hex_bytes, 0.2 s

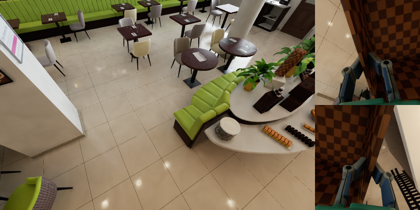R -212 1291 -1221, 0 100 -1, -17 -1 -98, 6. L -171 1292 -995, 0 100 0, -18 0 -98, 6. Base. Camera 2427, 1 79 61, 100 -2 0

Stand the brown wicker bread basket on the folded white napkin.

800821804809800800FEE8008217FD800800800FFF818818816
